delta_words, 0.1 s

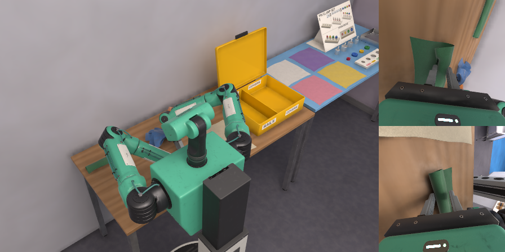R -62 1485 1423, 40 76 -52, 46 -66 -60, 37. L -155 1493 1325, -45 66 61, -40 -75 52, 25. Base. Camera 1519, -1 67 74, 100 1 0

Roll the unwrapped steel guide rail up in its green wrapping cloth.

R right 4 down 4 near 4 tipaway 0 close 3 L up 1 tipaway 0 close 25 B500500500
